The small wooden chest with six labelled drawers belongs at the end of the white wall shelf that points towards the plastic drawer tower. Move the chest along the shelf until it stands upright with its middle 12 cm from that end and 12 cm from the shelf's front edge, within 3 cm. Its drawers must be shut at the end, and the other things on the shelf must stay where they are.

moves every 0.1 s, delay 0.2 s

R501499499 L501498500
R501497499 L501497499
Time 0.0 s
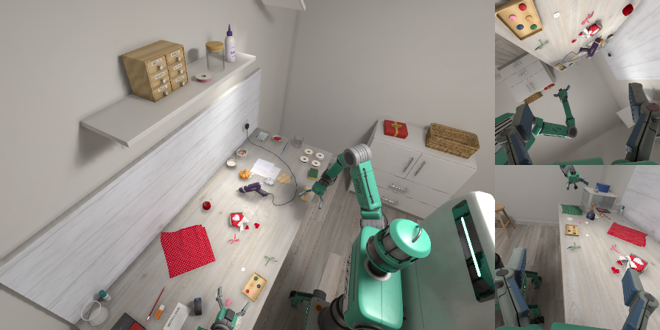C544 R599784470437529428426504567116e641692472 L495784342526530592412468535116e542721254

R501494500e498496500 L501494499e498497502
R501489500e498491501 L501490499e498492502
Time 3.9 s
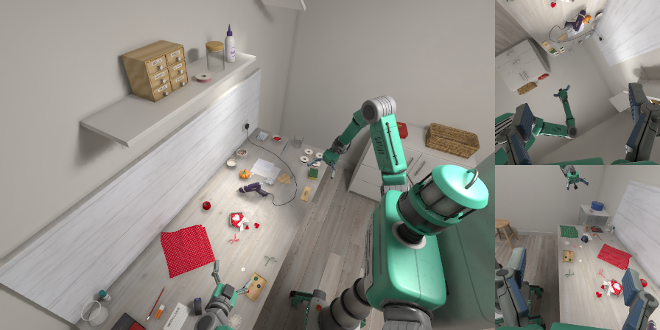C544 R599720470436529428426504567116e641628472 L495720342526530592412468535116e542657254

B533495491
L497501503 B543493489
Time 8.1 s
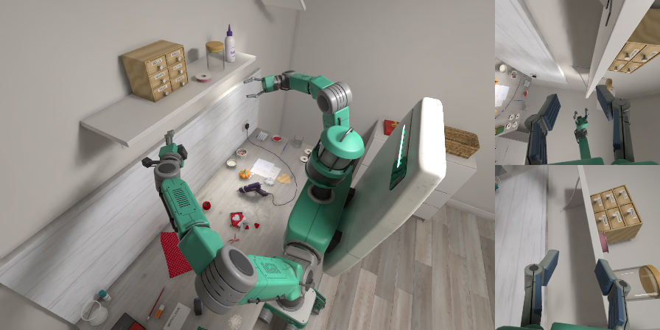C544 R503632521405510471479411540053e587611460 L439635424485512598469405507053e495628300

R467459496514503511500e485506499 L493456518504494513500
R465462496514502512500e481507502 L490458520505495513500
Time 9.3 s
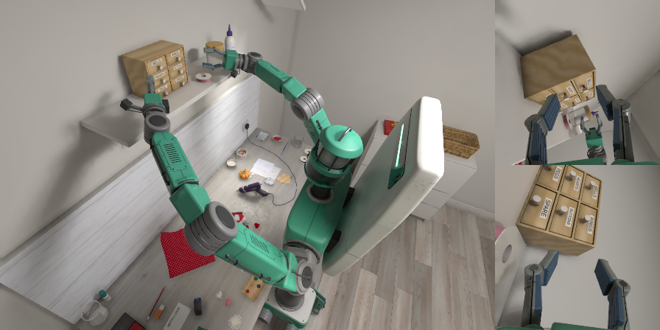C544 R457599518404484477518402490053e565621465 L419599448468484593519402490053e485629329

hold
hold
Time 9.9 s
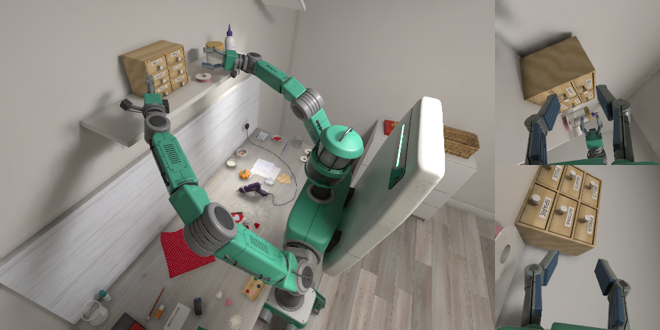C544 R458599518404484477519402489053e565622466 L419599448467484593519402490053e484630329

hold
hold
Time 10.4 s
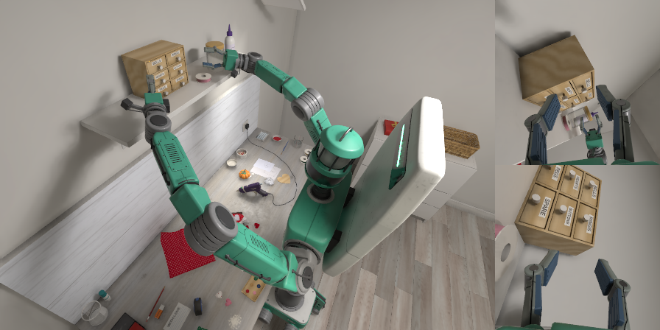C544 R458598518404484477519402489053e565622466 L420598448467484593519402490053e484630329

R462504512498509501500 L468503527502493500500
R458503511498510501500e472525512 L467503534502492499500
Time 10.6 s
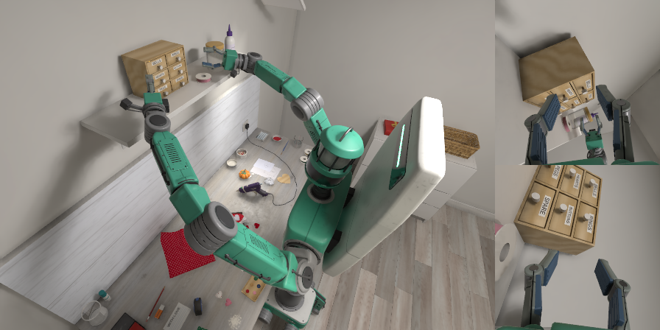C544 R457598518404483479519403489053e564622466 L418598449466483593519403489053e483630332

R465501502498509502500 L478502534502492499500
R475499493499507502500 L494497529502494500500
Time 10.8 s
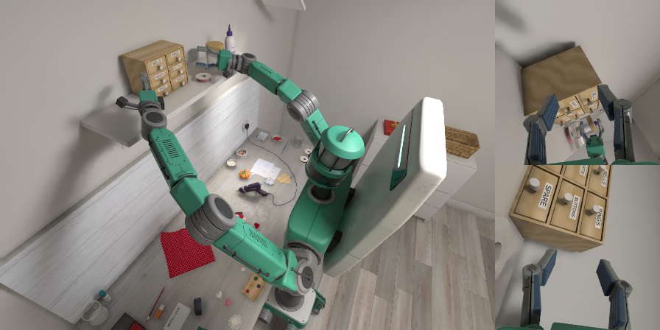C544 R448599521403483486519402489058e559626469 L411599454462482591520403489058e482632341

R489496488499505501500 L505495519
R497496486 L511496511
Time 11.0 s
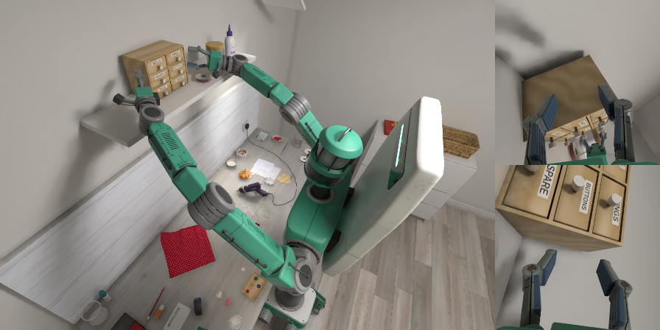C544 R438600522402482492519402489058e554631470 L404600462457482588519402489058e482635353

R498497486e497503501 L511498508
R496498486e497503504 L510498510
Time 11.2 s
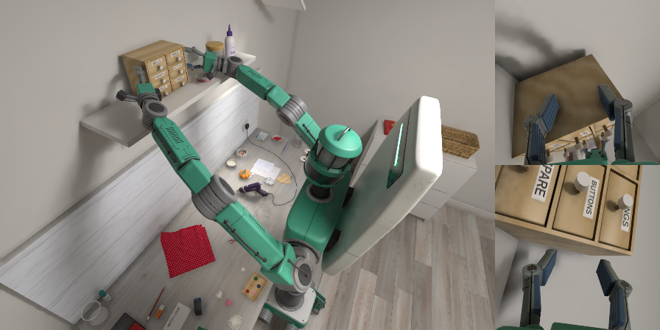C544 R435600521402481496519402489058e552632469 L404600468455481587519403489058e484636359

R495496486e495505505 L511496511500501500500
R496493486501498500497e493508507 L512494511
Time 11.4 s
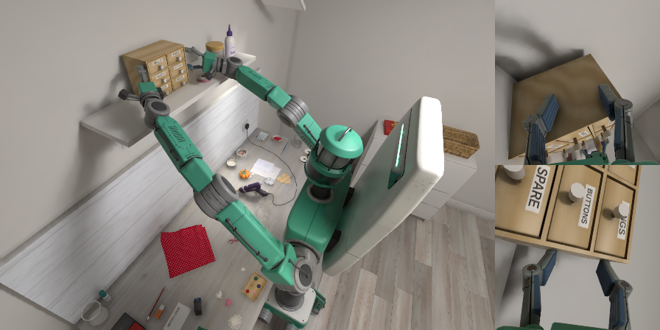C544 R435600519402481498519402489058e553631468 L405599468453481586520403489059e484636360

R497489485502497501508e493509508 L513491511
R498488484502497501500 L514489510
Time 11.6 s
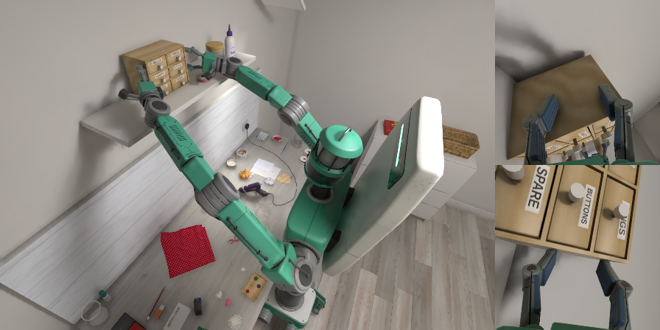C544 R434600519402481499519402490058e553631468 L404599468452481586519402489059e485636361

L515492509
R497495484501497500490 L515496509
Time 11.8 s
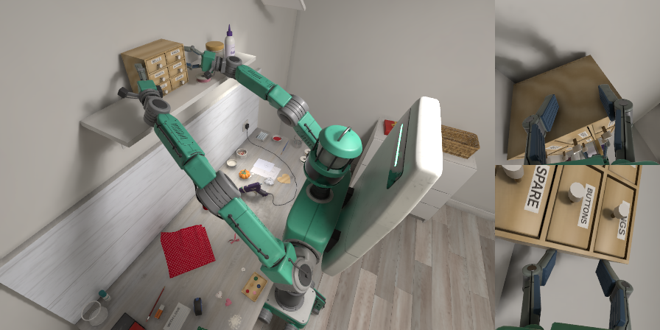C544 R434598520402481499519402489058e553631469 L404598469452481586519402490059e486636363

R496497483501497500497
hold
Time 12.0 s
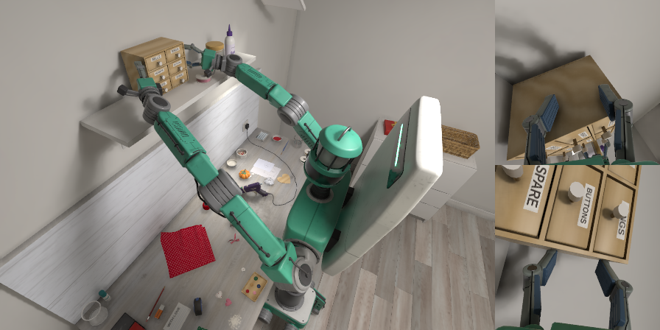C544 R434597520402481499519402490057e553631469 L404596469452482586520402490059e487636364

hold
R497498484
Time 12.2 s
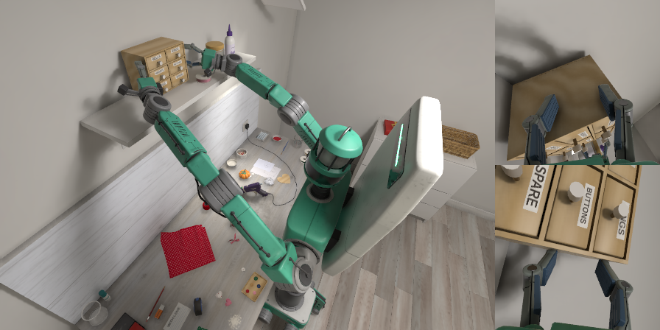C544 R434596520402481500519402490056e553631470 L404596469452482586520402490059e487636364

hold
hold
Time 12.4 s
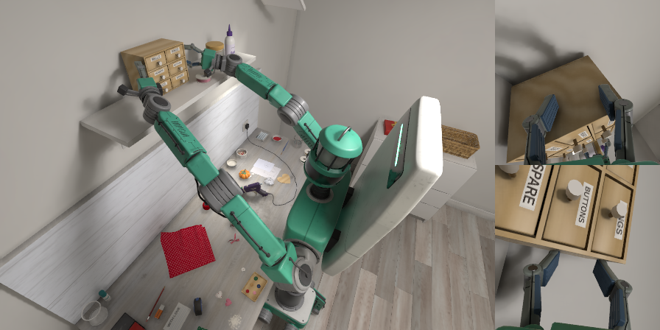C544 R434597520402481500519402490053e553631469 L404596469452482586520402491059e487636364

hold
hold
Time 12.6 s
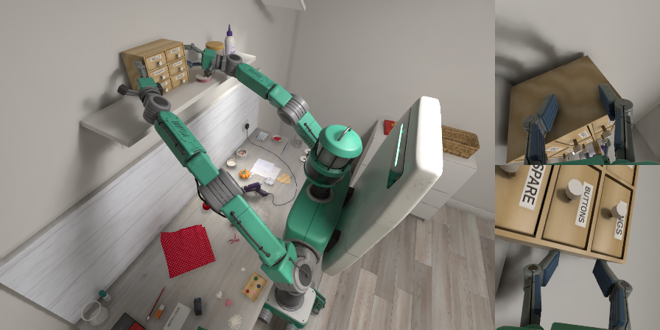C544 R434597520402481500519402490053e553631469 L404596469452482586520402491059e487636364

Re496506511
Re501503516
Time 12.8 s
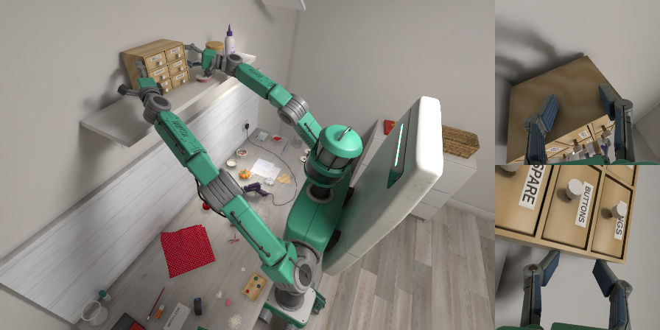C544 R434596520402481499519402490053e553631469 L404596469452482586520402491059e487636364

Re502502518
Re502502518
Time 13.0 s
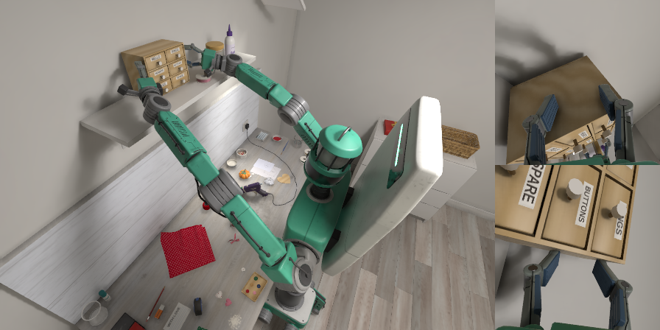C544 R434597520402481499519402490053e554631470 L404596469452482586520402491060e487636365

R497498484e501504519
Re499505519
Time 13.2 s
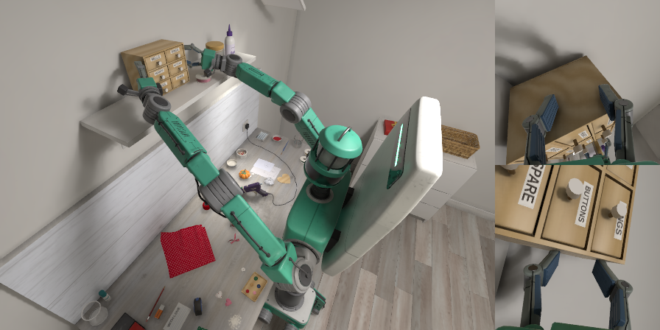C544 R434597520402481500519402490053e557629473 L404596469452482586520403491060e487636365

Re498507518
Re497508517
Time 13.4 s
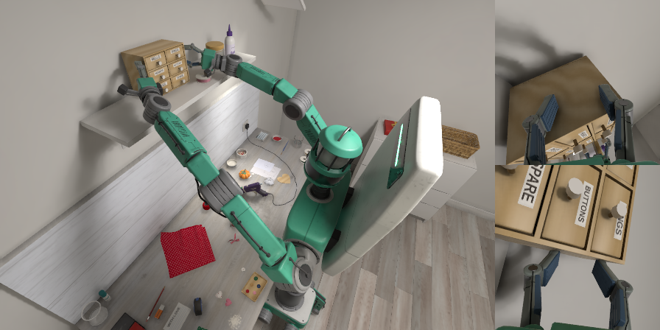C544 R434596520402481500519402490053e559628477 L404596469452482586520403491060e487636365

Re496509517
Re494510516
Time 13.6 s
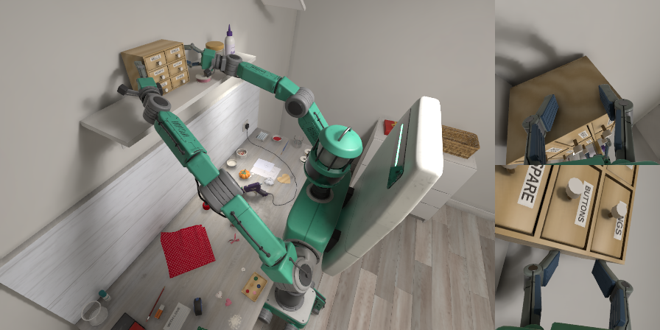C544 R434596520402481500519402490053e562627481 L404596468452482586520403491060e487636365

Re493511515
Re492512514
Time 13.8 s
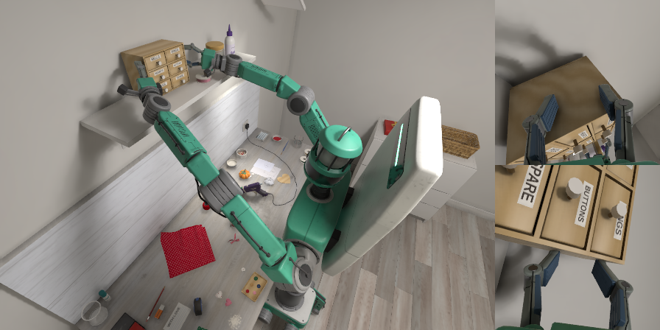C544 R434596520402481500519402490053e564627484 L404596468451482586520403491060e487636365

Re491512512
Re490512510
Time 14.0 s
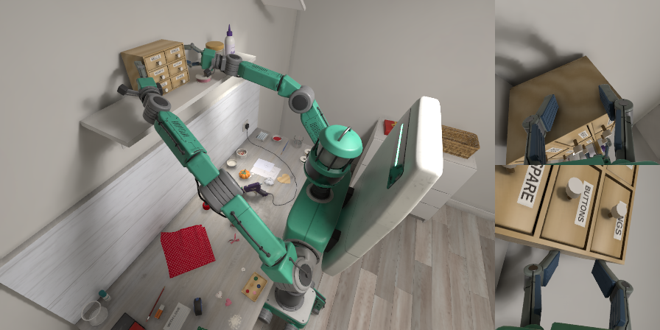C544 R434596520402481500519402489053e565628488 L404596468451482586520403491060e487636364

Re489512509
Re488513508
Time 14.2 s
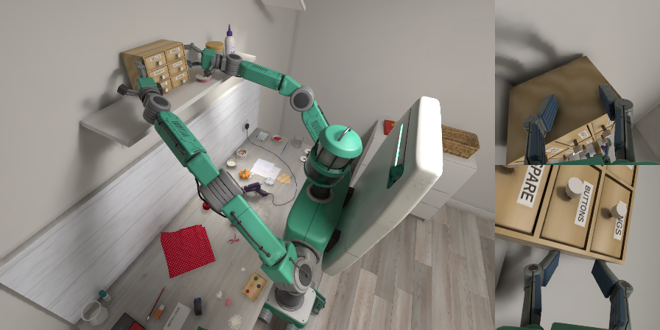C544 R434596520402481500519402489053e566629492 L404596469451482586520403491060e487636365

Re488513506
Re487512505
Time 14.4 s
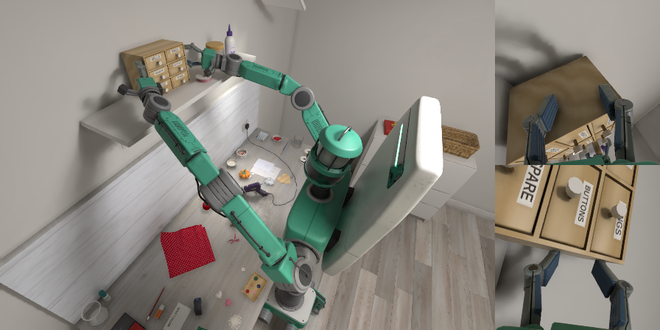C544 R434596520402481500519402489052e567630496 L404596469452482586520402491060e487636364

Re487512504
R496500481 L513499508
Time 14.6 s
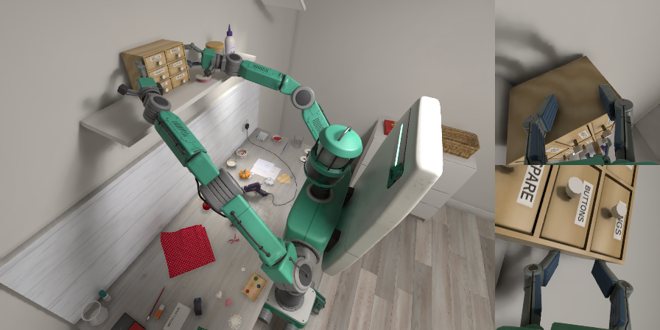C544 R434596520402481500519402489052e567631497 L404596469452482586520402491060e487636365

R496500474501496500500 L512499501
R494499464 L511498491
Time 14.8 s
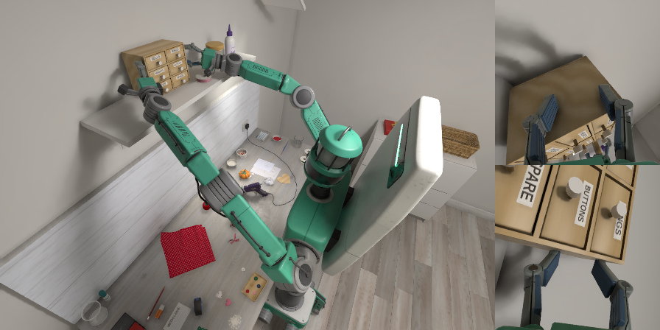C544 R434596520402481500519402489052e567632499 L404596469452482586520402491060e487635364

R492499452 L509498478
R489498442 L506497468501503500500
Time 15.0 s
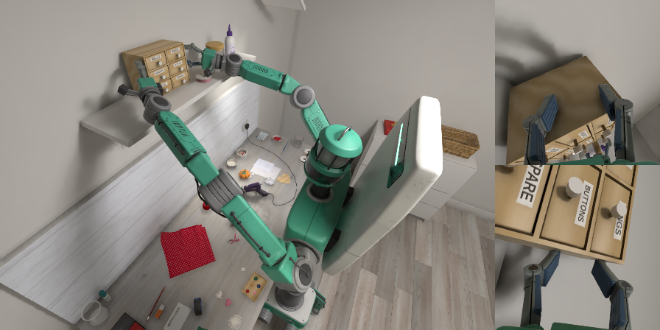C544 R434596519402481499519403489052e568632499 L404596468452482586520403491059e487635362

R486498435 L503497462
R484499432 L500497460501503500500
